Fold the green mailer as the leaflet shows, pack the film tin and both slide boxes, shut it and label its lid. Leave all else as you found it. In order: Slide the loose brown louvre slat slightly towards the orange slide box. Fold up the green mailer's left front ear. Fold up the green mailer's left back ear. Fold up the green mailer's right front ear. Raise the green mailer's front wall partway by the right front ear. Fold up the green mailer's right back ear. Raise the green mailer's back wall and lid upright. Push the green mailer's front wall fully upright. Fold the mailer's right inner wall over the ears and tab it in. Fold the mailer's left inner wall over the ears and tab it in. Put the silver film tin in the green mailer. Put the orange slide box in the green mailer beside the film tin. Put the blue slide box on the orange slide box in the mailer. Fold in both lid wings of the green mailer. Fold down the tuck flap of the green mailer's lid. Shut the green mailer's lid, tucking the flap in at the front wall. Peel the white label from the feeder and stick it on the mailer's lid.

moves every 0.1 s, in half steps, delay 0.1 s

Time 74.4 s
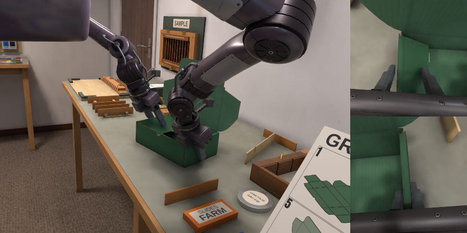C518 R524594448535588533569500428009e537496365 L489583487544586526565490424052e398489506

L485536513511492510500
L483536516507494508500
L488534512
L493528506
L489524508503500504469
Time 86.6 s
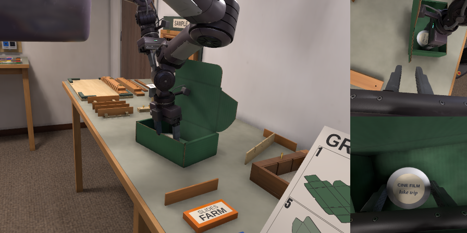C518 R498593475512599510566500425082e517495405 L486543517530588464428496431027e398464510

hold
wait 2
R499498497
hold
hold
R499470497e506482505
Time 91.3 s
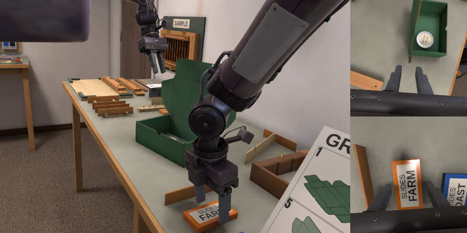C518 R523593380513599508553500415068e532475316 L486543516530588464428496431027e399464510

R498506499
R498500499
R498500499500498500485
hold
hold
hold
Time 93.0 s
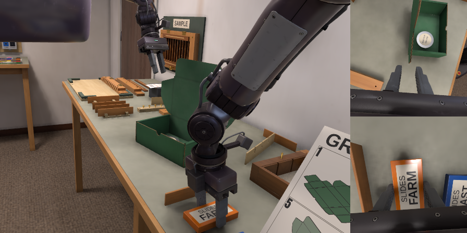C518 R523594380514599508553500415055e533477317 L486543516530588464428496431027e399464510

R497414501500498500500
R500410504500492500500
R502422514500488500500
R508442548500484500500
R518462579500484500500
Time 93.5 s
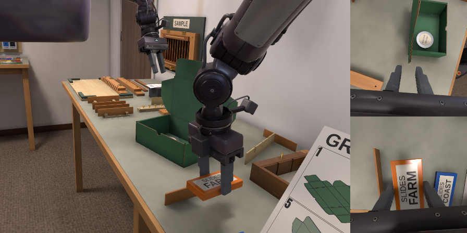C518 R524574382513599509557500418055e529469310 L486542516530588464428496431027e399464510

R519476595500484500500e550518590
R515484600500484500500
R502490598
R488494596500496500500
R479496596
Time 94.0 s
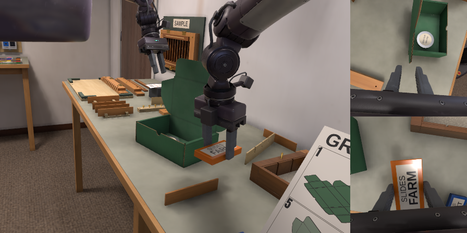C518 R528568406511599511568500426055e540474332 L487543516530588464428496431027e399464510

R474498598501498498500
R474500598
R474500596e497510609
R473498595
R474498596 L497498496
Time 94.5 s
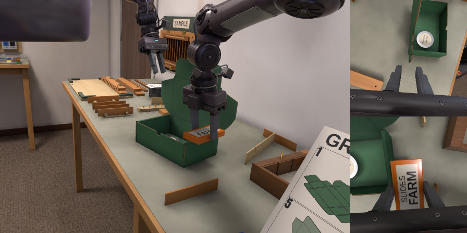C518 R521568433512599511569500427055e543479362 L486543516530588464428496431027e398464510

R473500595
R473500589
R484498552
R495498515
hold
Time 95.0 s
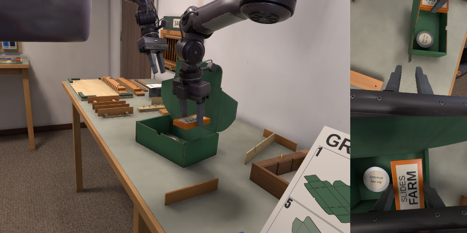C518 R515569457512599510569499427055e537481385 L486543517530588464428496431027e398464510

R501498494
hold
hold
hold
R501498498
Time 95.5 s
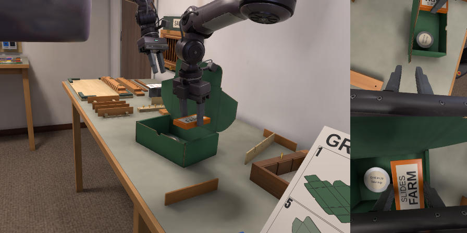C518 R515568457512599511569500427055e537481384 L486543516530588464428496431027e398464510

hold
R502498496
hold
hold
R496538503
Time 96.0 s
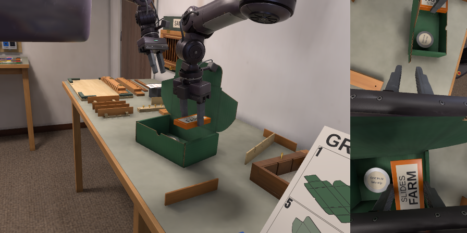C518 R516568457512599511569500427055e537481384 L486543516530588464428496431027e398464510

R497578507e483532518
R497594507500500500500e476538522
R497588507e475538519
R495568502
R496544498
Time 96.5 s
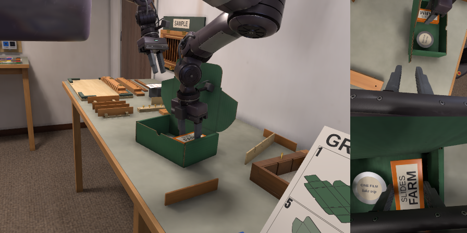C518 R515587459512599510569500427055e533489388 L486543517530588464428496431027e398464510

R499524497
R499514497500500500510
R501506498
hold
hold
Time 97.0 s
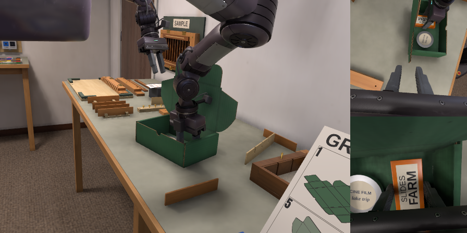C518 R515595459512599510569500427062e530493389 L486543516530588464428496431027e398464510

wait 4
R500498496
hold
hold
hold
R499468497
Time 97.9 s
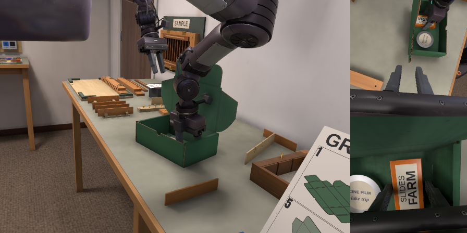C518 R515595459512599510569500427065e531493389 L486543516530588464428496431027e398464510

R499438497
R499412497500504500500e519460498
R500402491500508500500e520456496
R504416469500508500500
R508442440500508500528
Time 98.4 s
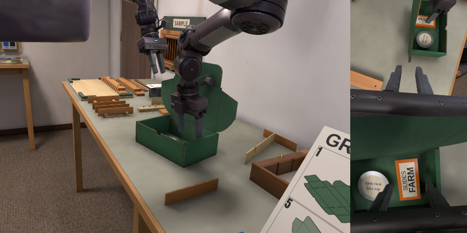C518 R515577459512599511567500425065e535485387 L486543516530588464428496431027e398464510

R514468414500508500500
R516484395500508500500
R517490389499508502500
R515492388499508502500e515484403
R514500391498508499500
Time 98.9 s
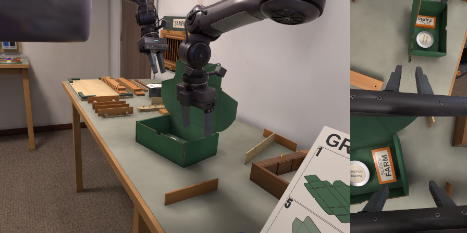C518 R518568436513599510561500421087e542481365 L486543516530588464428496431027e398464510

R511510392498510499500
R509518392500510500500
R511520392500508500500
R512522391500508500500
R511522392500508500500
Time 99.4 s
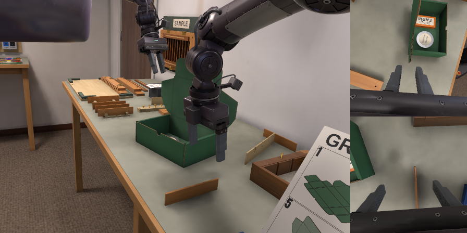C518 R522571406514599509554500416093e541478336 L486543516530588464428496431027e398464510

R509522392500508500500
R509520392500508500500
R511520392500508500500
R508522393500508500500
R508522393500508500500
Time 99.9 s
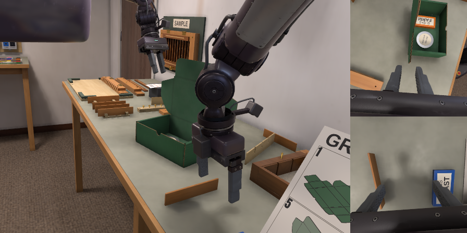C518 R525577377514599508547500412093e527468308 L486543516530588464428496431027e398464510

R509518400500508500500
R506510436
hold
hold
R499500502
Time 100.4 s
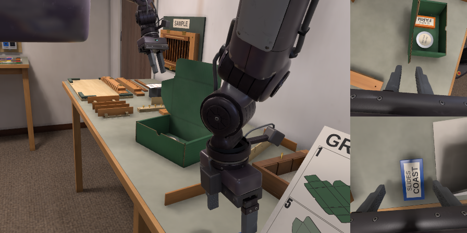C518 R527581357514599507543500410093e516459297 L486542516530588464428496431027e399464510

R497502501500500500504
R495510502
R495522506
R496536505
R497544501498502499500
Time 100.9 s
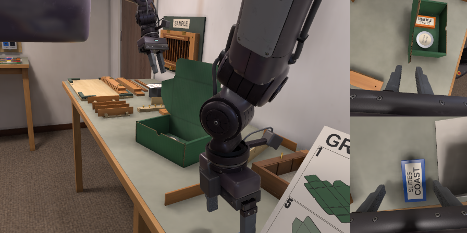C518 R527584358514599507543500410094e518461299 L486543516530588464428496431027e399464510

R499546502
R497544501
R496526498
hold
hold
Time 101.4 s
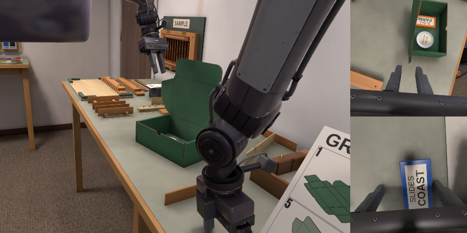C518 R527595358514599506542499409097e524468304 L486543516530588464428496431027e399464510

R498498499501500498460
R500500500500500500460
R498500499500500500460
hold
hold
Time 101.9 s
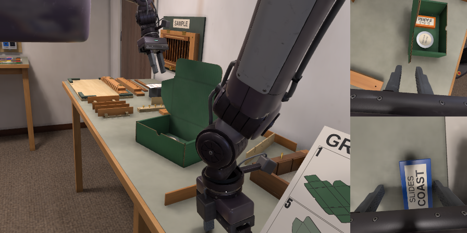C518 R527595358514599506542499409097e524468304 L486543516530588464428496431027e399464510

hold
hold
hold
R498498499500500500460
hold
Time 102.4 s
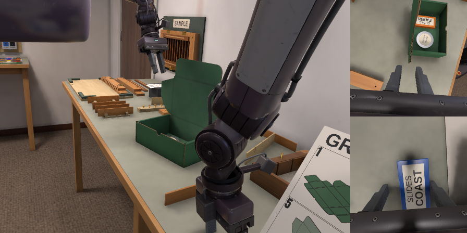C518 R527595358515599506542499409072e524468304 L486543516530588464428496431027e399464510

hold
hold
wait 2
R497500501500500500496
hold
hold
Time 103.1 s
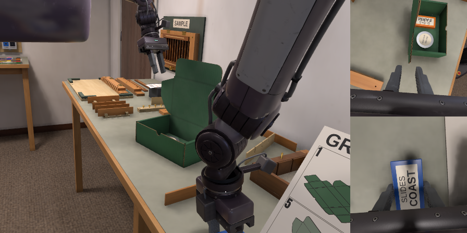C518 R527595358515599506542499409055e524468304 L486543516530588464428496431027e399464510

hold
R498488499
R498472499
R498440499
R498414499500498500500e455460459
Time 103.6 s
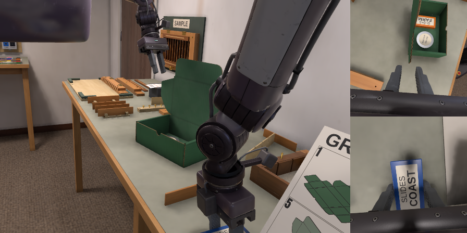C518 R527591358514599506542500409055e523466303 L486543516530588464428496431027e399464510

R497408507500492500500e454466463
R498420523500484500500e472482480
R499446559500482500500e518516513
R500468593500482500500
R503482612500480500500
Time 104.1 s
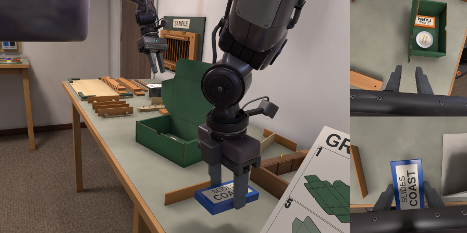C518 R527571367514599508552500414055e515460297 L486542516530588464428496431027e399464510

R502488614500480500500
R498490612500482500500
R495490608500484500500
R491490608501486498500
R486492609501490498500
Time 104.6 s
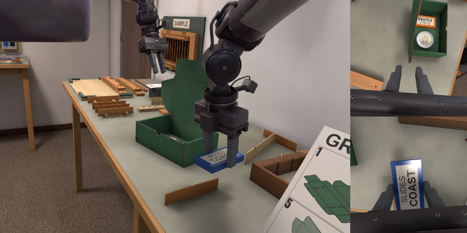C518 R527569398512599510566500425055e535473321 L486543516530588464428496431027e398464510

R482498609500494500500e534524624
R477500609
R475498610
R474500607
R474500607
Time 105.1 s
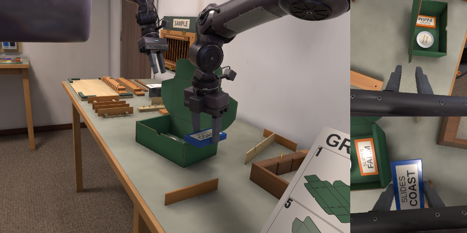C518 R522568428511599510569500427055e543480353 L486543516530588464428496431027e398464510

R473500604
R474498607e473506609
R477498600e468500600
R485498559e478498560
hold
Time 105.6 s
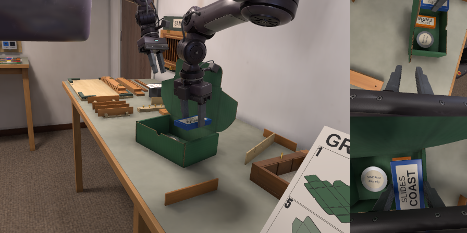C518 R516569457511599510569500427055e537483383 L486543517530588464428496431027e398464510

R500498496
hold
R500504496
R498530504
R496560509
